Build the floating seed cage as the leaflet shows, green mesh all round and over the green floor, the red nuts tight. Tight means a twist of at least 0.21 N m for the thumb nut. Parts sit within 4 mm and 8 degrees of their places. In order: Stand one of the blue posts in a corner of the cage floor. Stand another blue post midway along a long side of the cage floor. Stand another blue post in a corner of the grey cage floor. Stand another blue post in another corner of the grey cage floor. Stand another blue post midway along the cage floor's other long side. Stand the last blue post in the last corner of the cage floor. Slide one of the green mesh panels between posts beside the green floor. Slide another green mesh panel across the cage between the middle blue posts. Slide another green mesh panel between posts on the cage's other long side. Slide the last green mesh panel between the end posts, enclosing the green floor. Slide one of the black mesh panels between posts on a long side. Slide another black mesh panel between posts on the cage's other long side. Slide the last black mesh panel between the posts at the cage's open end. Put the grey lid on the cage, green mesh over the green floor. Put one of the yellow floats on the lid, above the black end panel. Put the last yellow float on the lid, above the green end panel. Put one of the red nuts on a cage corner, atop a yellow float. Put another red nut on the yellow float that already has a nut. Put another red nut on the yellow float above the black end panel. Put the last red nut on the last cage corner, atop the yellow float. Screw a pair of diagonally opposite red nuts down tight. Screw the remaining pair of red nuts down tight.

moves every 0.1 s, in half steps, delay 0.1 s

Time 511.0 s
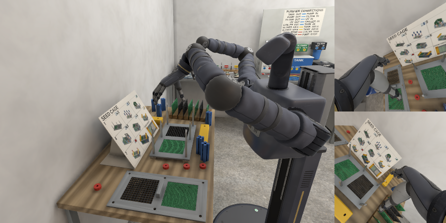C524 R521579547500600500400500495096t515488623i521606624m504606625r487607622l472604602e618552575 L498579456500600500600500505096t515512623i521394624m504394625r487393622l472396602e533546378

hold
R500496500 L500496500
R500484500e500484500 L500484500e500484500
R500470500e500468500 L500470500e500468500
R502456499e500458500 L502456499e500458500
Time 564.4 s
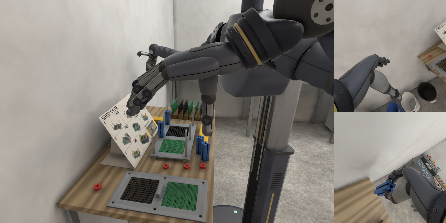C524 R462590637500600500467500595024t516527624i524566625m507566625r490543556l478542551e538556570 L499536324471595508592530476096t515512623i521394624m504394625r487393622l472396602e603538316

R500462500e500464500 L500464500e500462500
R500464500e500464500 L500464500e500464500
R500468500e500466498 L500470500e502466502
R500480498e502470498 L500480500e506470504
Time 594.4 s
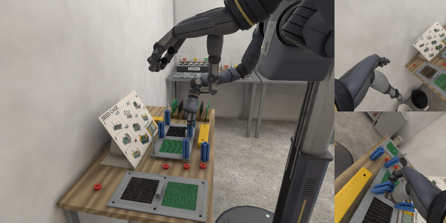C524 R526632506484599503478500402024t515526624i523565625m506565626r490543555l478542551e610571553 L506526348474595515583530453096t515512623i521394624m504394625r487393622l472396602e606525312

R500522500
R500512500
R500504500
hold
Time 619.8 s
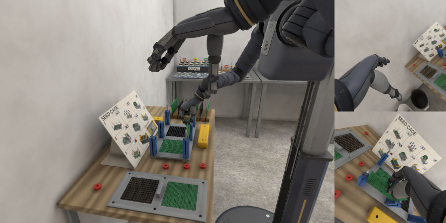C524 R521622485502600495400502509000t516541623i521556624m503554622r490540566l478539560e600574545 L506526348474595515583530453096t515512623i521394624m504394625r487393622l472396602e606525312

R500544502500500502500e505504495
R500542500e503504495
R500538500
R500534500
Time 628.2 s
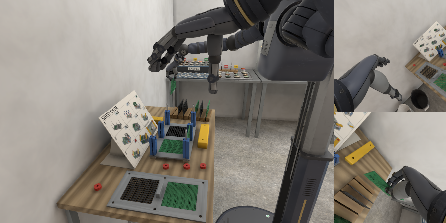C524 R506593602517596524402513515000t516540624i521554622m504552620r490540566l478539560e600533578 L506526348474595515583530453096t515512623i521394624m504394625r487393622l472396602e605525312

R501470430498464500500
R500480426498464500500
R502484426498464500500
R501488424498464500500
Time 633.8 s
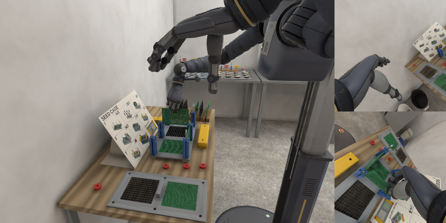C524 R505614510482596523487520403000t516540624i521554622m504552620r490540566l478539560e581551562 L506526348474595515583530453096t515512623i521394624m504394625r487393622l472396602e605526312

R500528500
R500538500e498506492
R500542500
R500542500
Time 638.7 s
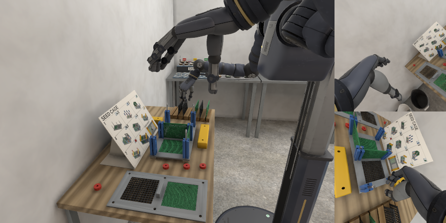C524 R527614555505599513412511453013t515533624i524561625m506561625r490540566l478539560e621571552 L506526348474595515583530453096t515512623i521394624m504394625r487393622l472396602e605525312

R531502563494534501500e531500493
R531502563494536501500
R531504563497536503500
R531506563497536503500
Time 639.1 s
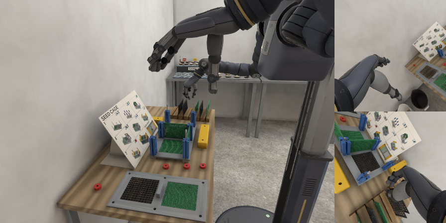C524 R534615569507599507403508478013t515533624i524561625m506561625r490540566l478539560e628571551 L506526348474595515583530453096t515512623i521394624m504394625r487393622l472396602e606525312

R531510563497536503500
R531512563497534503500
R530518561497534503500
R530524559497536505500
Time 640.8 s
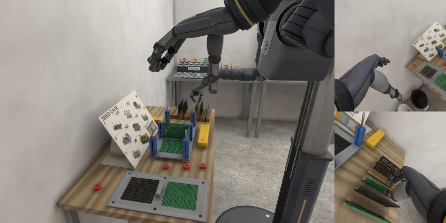C524 R548634596502600499404503529013t515533624i524561625m506561625r490540566l478539560e633574545 L506526348474595515583530453096t515512623i521394624m504394625r487393622l472396602e606525312

R498530502501500504500
R498518500
hold
R500500500
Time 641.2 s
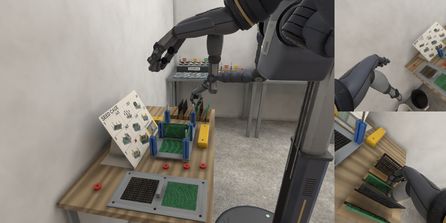C524 R547639596501600500404501529013t515533624i524561625m506561625r490540566l478539560e632575544 L506526348474595515583530453096t515512623i521394624m504394625r487393622l472396602e606525312

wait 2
Rt502513498i497491497m498492496
hold
Rt502513497i498491497m499492496
Rt502515495i499491496m500492495
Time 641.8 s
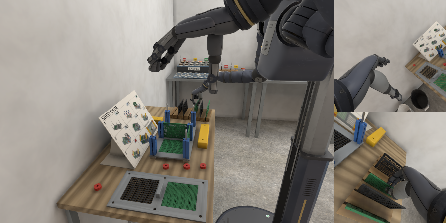C524 R547639596501600500404501529001t516540624i521556624m504556622r490540566l478539560e632575544 L506526348474595515583530453096t515512623i521394624m504394625r487393622l472396602e606525312

Rt502517493
Rm500492495
hold
Rt502516494
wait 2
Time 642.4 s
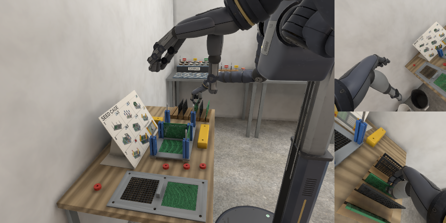C524 R547639596501600500404501529000t516541624i521555623m503555621r490540566l478539560e632575544 L506526348474595515583530453096t515512623i521394624m504394625r487393622l472396602e606525312

R500484500e502502498
R500466500
R502452500
R500440500
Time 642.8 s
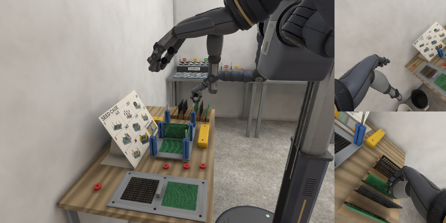C524 R547634596501600500404501529000t516541624i521555623m503555621r490540566l478539560e632575544 L506526348474595515583530453096t515512623i521394624m504394625r487393622l472396602e606525312

R500422500
R497406497
R490400484
R480404468498498498500
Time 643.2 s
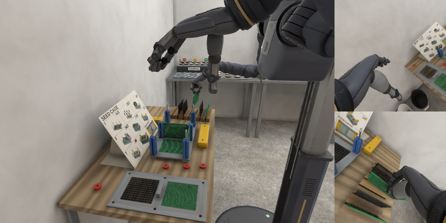C524 R547616596501600500404501530000t516541624i521555623m503553620r490540566l478539560e636572547 L506526348474595515583530453096t515512623i521394624m504394625r487393622l472396602e606525312

R466418448498496498500
R454434434498494498500
R445454422497494497500e460510503
R442468415
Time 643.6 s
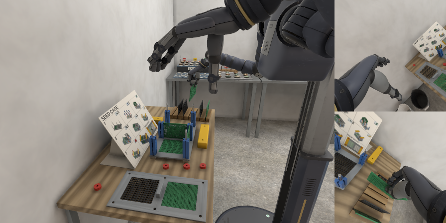C524 R539599584502600499404502526000t516541624i521555623m503553620r490540566l478539560e634570551 L506526348474595515583530453096t515512623i521394624m504394625r487393622l472396602e606525312

R441480411498496498500
R441488411498494498500
R438494409498494498500
R438498409498494498500
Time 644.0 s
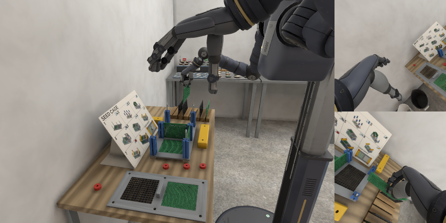C524 R526595564504600498403504523000t516541624i521555623m503553620r490540566l478539560e623573549 L506526348474595515583530453096t515512623i521394624m504394625r487393622l472396602e605525312

R439500411498494498500
R441500411498496498500
R440500409498496498500
R440500409498494498500
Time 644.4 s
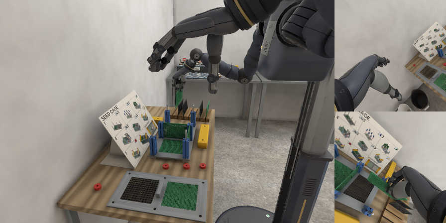C524 R512595544505600496402506520000t516541624i521555623m503553620r490540566l478539560e609577544 L506526348474595515583530453096t515512623i521394624m504394625r487393622l472396602e605525312

R440500409498494498500
R441500411498496498500e431506448
R439502411498496498500
R438504409498496498500
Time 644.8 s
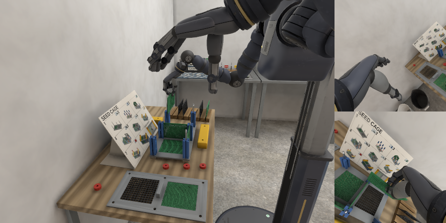C524 R499595524507600495402508516000t516541624i521555623m503553620r490540566l478539560e593579535 L506526348474595515583530453096t515512623i521394624m504394625r487393622l472396602e606525312

R441510411498496498500
R443516410498494498500e443484476
R444528416e447472502
R451538427500498500500e452470507
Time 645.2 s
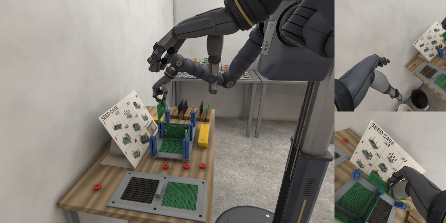C524 R486598504509599494401510512000t516541624i521555623m503553620r490540566l478539560e579577525 L506526347474595515583530453096t515512623i521394624m504394625r487393622l472396602e606525312

R466546450e471484498
R484546475e490494500
R496528491
R500508500
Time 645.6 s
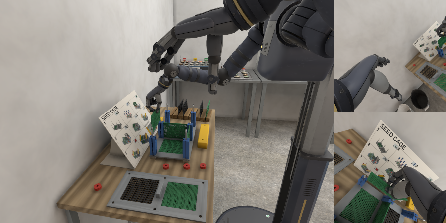C524 R480608494510599495401510511000t516541624i521555623m503553620r490540566l478539560e572573526 L506526348474595515583530453096t515512623i521394624m504394625r487393622l472396602e606525312

hold
hold
hold
R502510502496498499500
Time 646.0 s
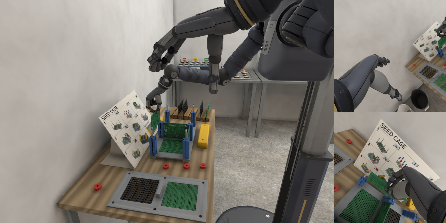C524 R480608495509599494401510511000t516541624i521555623m503553620r490540566l478539560e572573526 L506526348474595515583530453096t515512623i521394624m504394625r487393622l472396602e606525312

R502516502493496497500
R502512502495496497500
hold
hold
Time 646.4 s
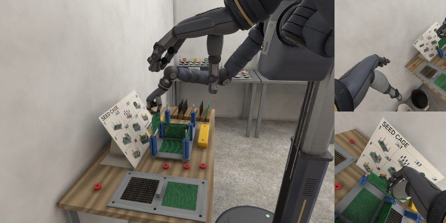C524 R480610495511599491401512509000t516541624i521555623m503553620r490540566l478539560e573573526 L506526348474595515583530453096t515512623i521394624m504394625r487393622l472396602e606525312

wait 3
R500500500
R500502500
R500506500
R500508500
R502508500
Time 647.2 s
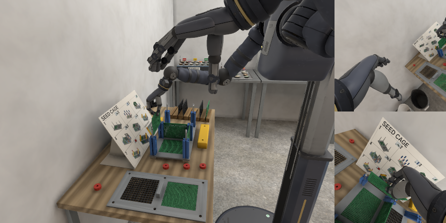C524 R480611495511599491401512509000t516541624i521555623m503553620r490540566l478539560e573573526 L506526348474595515583530453096t515512623i521394624m504394625r487393622l472396602e606525312

R502506500
R500506500
R500506500
hold
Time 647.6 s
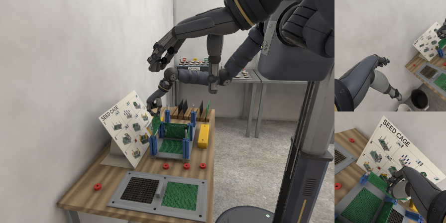C524 R480613495511599491401512509000t516541624i521555623m503553620r490540566l478539560e573573526 L506526348474595515583530453096t515512623i521394624m504394625r487393622l472396602e606525312

hold
hold
R500512500
R500528502
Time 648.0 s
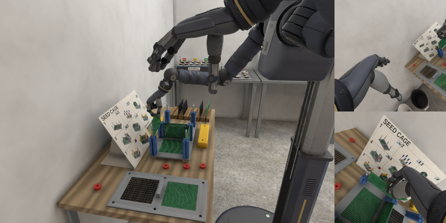C524 R480613495511599491401512509000t516541624i521555623m503553620r490540566l478539560e573573526 L506526348474595515583530453096t515512623i521394624m504394625r487393622l472396602e606525312

R500538500
R500542500
R500544500
R500544502
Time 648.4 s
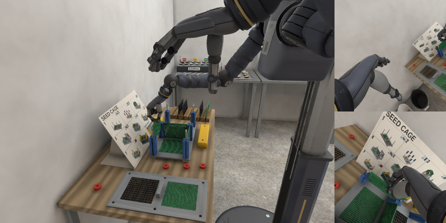C524 R480622495511599491401512509000t516541624i521555623m503553620r490540566l478539560e574575524 L506526348474595515583530453096t515512623i521394624m504394625r487393622l472396602e606525312

R500542502500500500500
R500542500
R500538500
R500534500
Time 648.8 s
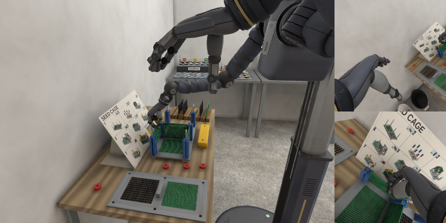C524 R480631495512599491401512508000t516541624i521555623m503553620r490540566l478539560e575576522 L506526348474595515583530453096t515512623i521394624m504394625r487393622l472396602e606525312

R500524500
R500514500
R500506500
hold
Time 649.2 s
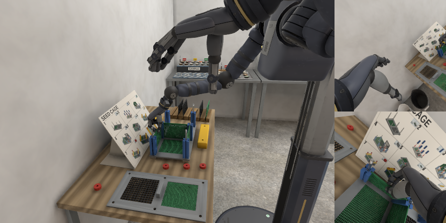C524 R480636495511599491401512509000t516541624i521555623m503553620r490540566l478539560e575576521 L506526348474595515583530453096t515512623i521394624m504394625r487393622l472396602e606525312

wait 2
Rt501508497i500496498m500497498
Rt501500500i500499500m500499500
R500498500t500499500i500501500m500501500
R500494500t500498500i500502500m500502500
R500484502m500502500
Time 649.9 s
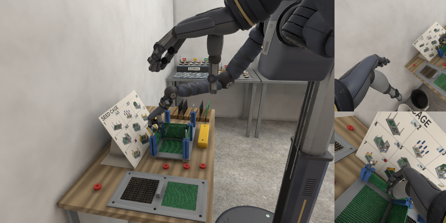C524 R480636495511599491401512509002t517539624i521557624m503554621r490540566l478539560e575576521 L506526348474595515583530453096t515512623i521394624m504394625r487393622l472396602e606525312

R500468502
R503442503m500499500
R506420509t499495500i501501501m501501502
R520412524500502500500i501502501m502503503
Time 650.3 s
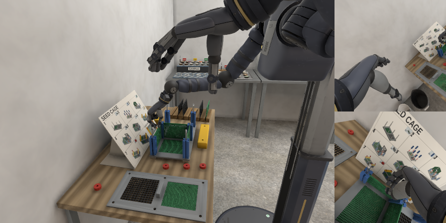C524 R480626495511599491401512509004t516538624i521558623m503555621r490540566l478539560e575576523 L506526348474595515583530453096t515512623i521394624m504394625r487393622l472396602e606525312

R536416539i502502501m502504503e524494550
R549432554502504502500t499498500i501502501m502504502e538496559
R560448564502504502500
R565464571502504502500m501502501
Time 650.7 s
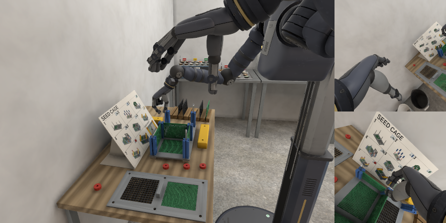C524 R489610504509599492401510511012t515533624i523561625m505560624r490540566l478539560e581575533 L506526348474595515583530453096t515512623i521394624m504394625r487393622l472396602e606525312

R568476575500504500500
R571488576500504500500
R571494578502504502500
R571498578502504502500
